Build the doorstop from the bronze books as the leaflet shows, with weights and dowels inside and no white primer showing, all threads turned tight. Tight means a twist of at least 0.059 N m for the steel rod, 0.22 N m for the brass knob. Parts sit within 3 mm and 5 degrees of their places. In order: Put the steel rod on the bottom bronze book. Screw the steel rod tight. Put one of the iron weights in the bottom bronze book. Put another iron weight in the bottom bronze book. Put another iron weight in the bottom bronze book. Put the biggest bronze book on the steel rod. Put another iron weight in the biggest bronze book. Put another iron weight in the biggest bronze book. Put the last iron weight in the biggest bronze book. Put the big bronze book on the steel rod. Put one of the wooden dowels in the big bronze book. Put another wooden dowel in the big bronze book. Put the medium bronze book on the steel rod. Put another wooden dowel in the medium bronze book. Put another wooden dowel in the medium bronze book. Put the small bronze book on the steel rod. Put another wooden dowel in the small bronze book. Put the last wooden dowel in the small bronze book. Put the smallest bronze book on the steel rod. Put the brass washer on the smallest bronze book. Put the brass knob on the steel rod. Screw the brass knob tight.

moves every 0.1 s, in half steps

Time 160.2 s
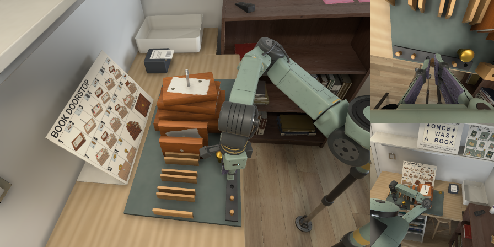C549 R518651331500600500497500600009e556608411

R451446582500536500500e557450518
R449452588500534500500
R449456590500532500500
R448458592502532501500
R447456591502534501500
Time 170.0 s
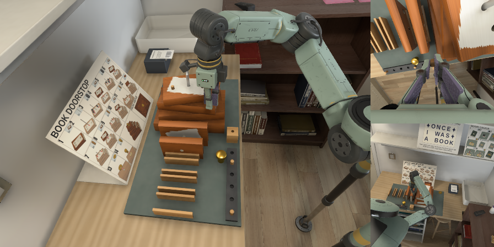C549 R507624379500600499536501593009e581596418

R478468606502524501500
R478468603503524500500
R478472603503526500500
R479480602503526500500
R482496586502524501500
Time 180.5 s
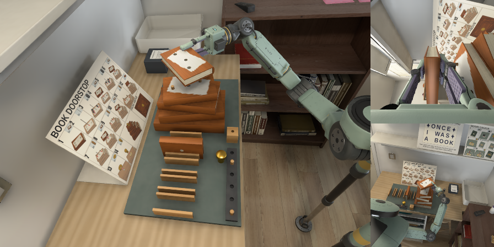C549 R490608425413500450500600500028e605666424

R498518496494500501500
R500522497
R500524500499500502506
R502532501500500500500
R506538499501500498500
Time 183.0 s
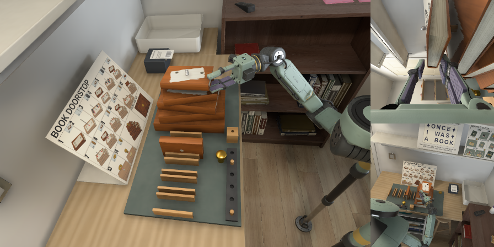C549 R512621398412500453500600500035e626686410

R513498497500486503500
hold
hold
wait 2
R500500497
R501508496
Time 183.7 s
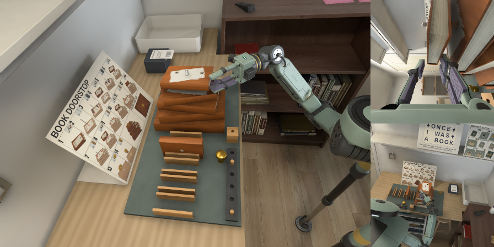C549 R513621397414500450500600500035e625686410

R505516497
R511516496
R515508491
R516502490
R515502491
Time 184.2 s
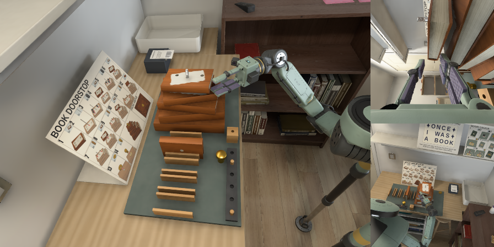C549 R516624395414500450499600500035e627690406

R518502491
R522502489
R513502493
hold
R500500500
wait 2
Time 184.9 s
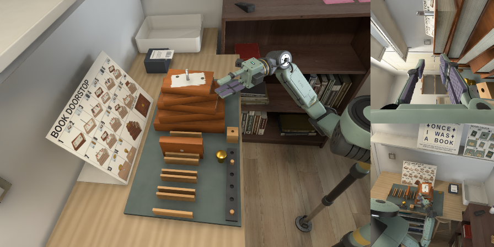C549 R519624394414499450499600500035e629692404

hold
R499484494504500498500
R499470486511498496488
R499484466525496492500
R499506448539494488500
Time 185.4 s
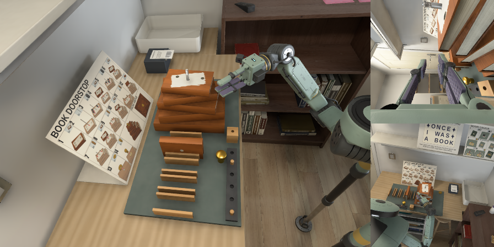C549 R519621389415510449504599513024e630684410

R498520429550494484500
R497530418555492483500
R498536411556488481500
R498540408555482480500
R499540406555480480500
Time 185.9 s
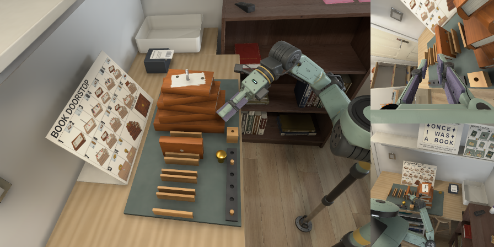C549 R518630366426550455515578561023e628660423

R499540403553476479500
R500540405552474478500
R499540403550472476500
R497540405546470475500
R499538406541466474500
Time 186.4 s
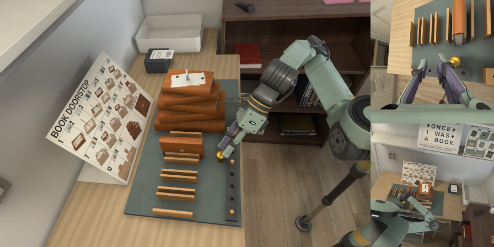C549 R518641340451582470507539592023e601622429

R501538408540466473500
R500538405540464470500e342398428
R500536405537462468500e339426413
R501536410532460467500e340476405
R501532426528462469500e363498406
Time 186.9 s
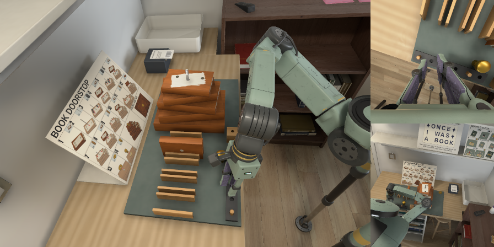C549 R518651316485598489479507598023e560601410

R501526439524466471500
R501520454515476481500
R501518464508486491500
R499514479504494495500
R499510486
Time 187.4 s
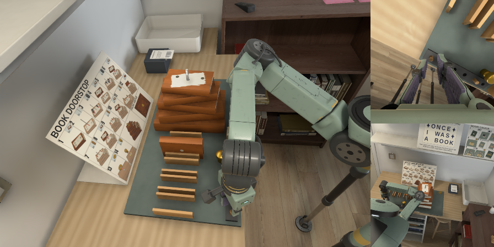C549 R517656306500600500465500594023e542600394

R501506493500498500500
R501502498500498500500
R500502500
hold
hold
hold
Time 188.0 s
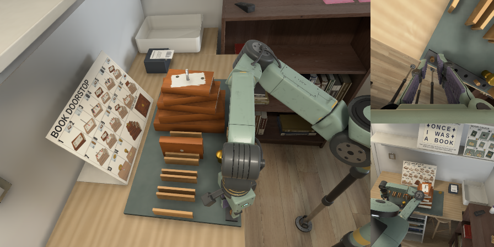C549 R517657305500600500464500593023e541600393

R501514498
R501530498
R501534498
R501526498
R500516500
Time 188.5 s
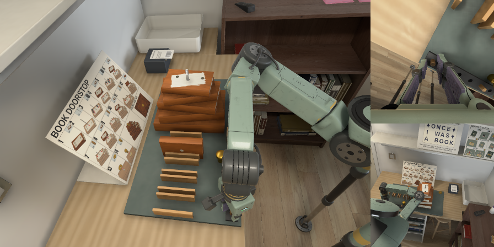C549 R518663305500600500464500593023e540602393

hold
hold
R500498500500500500477
hold
hold
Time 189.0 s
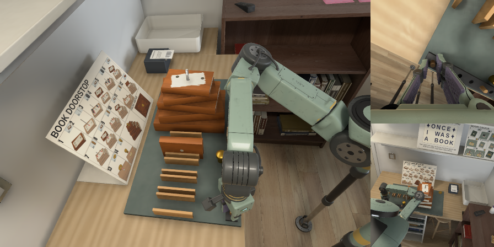C549 R518663305500600500464500593015e540603393

hold
hold
hold
hold
hold
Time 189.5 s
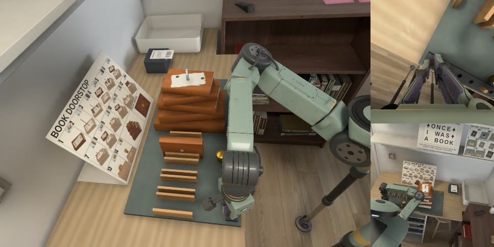C549 R518663305500600500464500593009e540603393

hold
hold
R500478500500502500500
R500454503500506500500
R498430512500516500500e515476504
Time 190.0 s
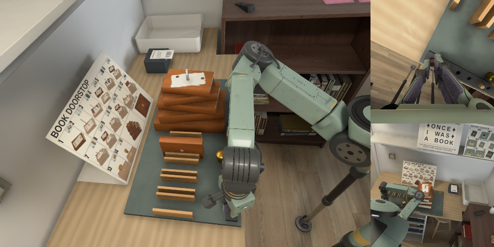C549 R518659305500600500466500594009e541600393

R497416526500526500500e513496513
R494416549501532498500e525496526
R489428571501534498500e544486538
R486444587501534498500e556486548
R486454597501532498500
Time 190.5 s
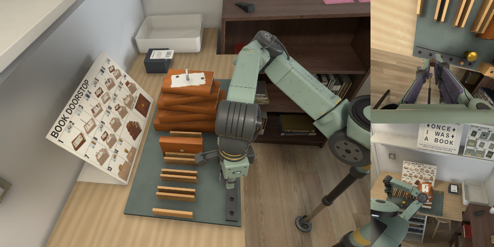C549 R516639320500600499493501600009e550597401

R485462601500530500500
R485464601502528501500e572482541
R485464601503528500500
R485464601501528498500
R485464601500530500500
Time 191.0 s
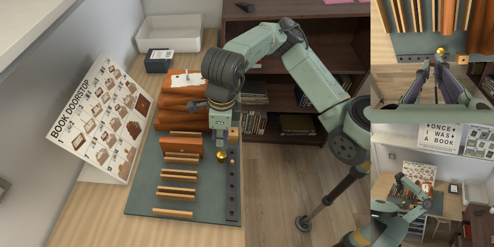C549 R512628347500600499520501598009e568595412

R485464601502530501500
R486464600503530500500
R483464600503530500500
R483464603501528498500
R485464601500528500500
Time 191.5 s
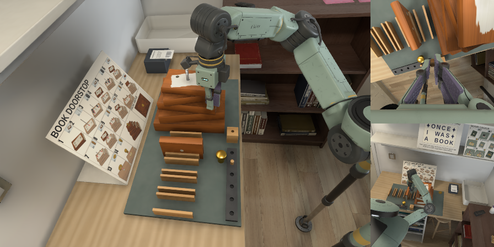C549 R508618374500600499546501589009e580593416

R484466598502530501500
R484466598503530500500
R483468600503532500500
R484478598502534501500
R488496575502528501500
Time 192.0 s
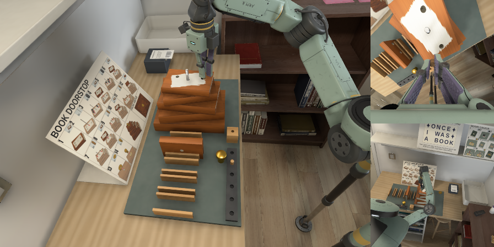C549 R504610401500600499570501572009e583590415

R491512552503522500500
R494518526503512500500
R497516510502506501500
R499510502
R498504499500502500500
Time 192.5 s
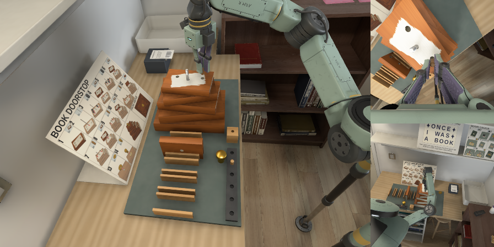C549 R503613408500600500577500563009e584591416

R498502499
hold
hold
R501512498
R501522498
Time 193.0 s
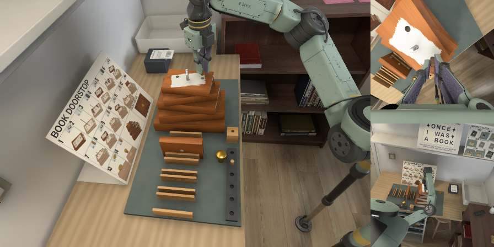C549 R503614408500600500578500563009e584591417

R501524498
R500518500
R500518500
R501518498500500500514
R501512498
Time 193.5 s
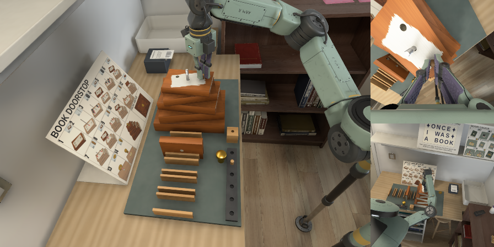C549 R503620408500600500578500563011e586594418

hold
hold
hold
hold
R500478500500498500500
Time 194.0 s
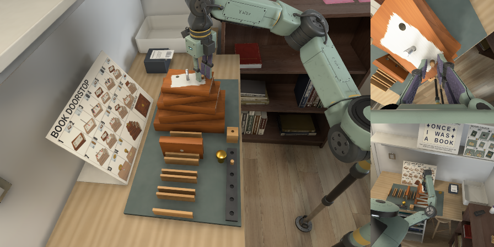C549 R503620408500600500578500563023e586594418

R504458493500496500500
R513460462500492500500
R522474432500486500500
R530502413500484500500
R532524404500486500500e509508508
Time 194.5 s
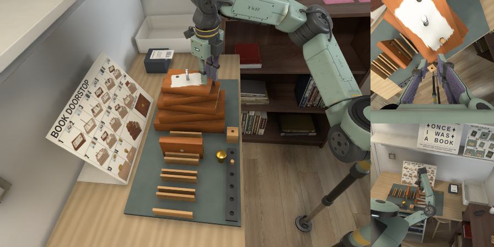C549 R508614393500600500571500571023e587590417

R533536403500486500500
R533540403498486499500
R533540406498488499500
R534540401498486499500
R533540403498486499500
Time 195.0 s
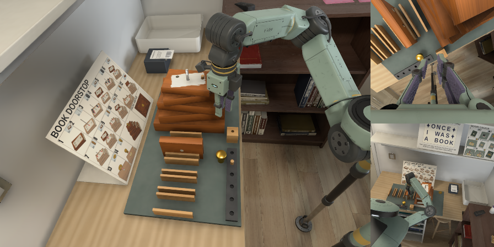C549 R517625367500600501561499579023e587591417

R531544409497488500500
R528558415497486500500
R524574427498484499500
R516588449498484499500e471534507
R510596469497486500500e476544511
